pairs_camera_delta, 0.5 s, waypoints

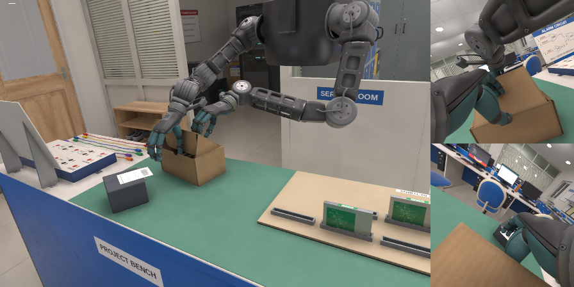R -149 34 928, 4 98 21, -64 19 -74, 78, tips 15 1 124, 21 94 125, 4 94 125, -13 95 121. L -52 -38 1029, -41 90 13, 59 16 79, 50, tips 15 -14 125, 21 -79 126, 4 -79 125, -12 -80 122. Base. Camera 465, -10 -93 -36

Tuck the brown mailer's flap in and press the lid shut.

R: position x=-8 y=-12 z=-14 rotation rx=+4.4 ry=+1.0 rz=-3.7 grip=+2 thumb thumb_x=+1 thumb_y=-2 thumb_z=-1 index index_x=+0 index_y=+0 index_z=+0 middle middle_x=+0 middle_y=+0 middle_z=+0 ring ring_x=+0 ring_y=+0 ring_z=+0 | L: position x=-2 y=+7 z=-2 rotation rx=+1.2 ry=+0.7 rz=-0.7 grip=+1 thumb thumb_x=+0 thumb_y=+0 thumb_z=+0 index index_x=+0 index_y=+0 index_z=+0 middle middle_x=-1 middle_y=-3 middle_z=+1 ring ring_x=-1 ring_y=-2 ring_z=+0 | base forward=+0 left=+0 turn_left=+0.0
